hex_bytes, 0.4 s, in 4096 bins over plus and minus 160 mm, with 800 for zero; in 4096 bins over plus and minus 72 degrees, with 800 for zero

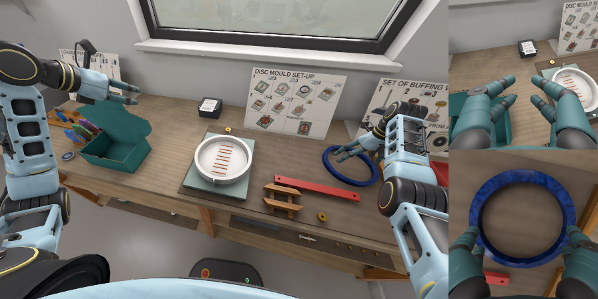R 548 495 379, 0 100 0, 100 0 -6, 112, tips 19 -74 126, 19 73 127, -19 73 126, -19 -73 127. L -292 237 429, 35 64 68, 89 0 -46, 24, tips 19 20 131, 19 -20 131, -19 -20 131, -19 20 131. Base. Camera 557, 0 76 65, 100 0 0

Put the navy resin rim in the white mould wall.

804803988800800800000800800800800800800800800800800800800800800800800800800CA1800800800800800800800800800800800800800800800
